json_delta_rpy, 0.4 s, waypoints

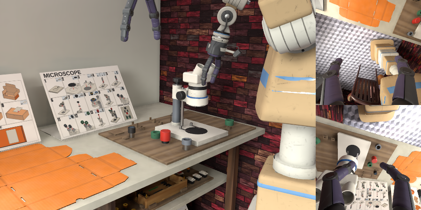R 336 -161 266, 22 3 -97, 9 99 5, 61, tips 0 -41 146, 0 37 147. L 351 291 438, 0 0 -100, 0 -100 0, 126, tips 0 75 146, 0 -74 147. Base. Camera -31 933 452, 45 -86 -24, -88 -47 1

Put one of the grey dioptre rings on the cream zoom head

{"right": {"position": {"x": 12.6, "y": 40.7, "z": -96.9}, "rotation": {"roll": -1.1, "pitch": -6.5, "yaw": 7.3}, "grip": 0.38, "thumb": {"thumb_x": 0.0, "thumb_y": 5.4, "thumb_z": -0.5}, "index": {"index_x": 0.0, "index_y": -5.1, "index_z": -1.0}}, "left": {"position": {"x": -0.8, "y": 0.5, "z": 0.2}}, "base": {"forward": -0.1, "left": 0.1, "turn_left": 0.0}}
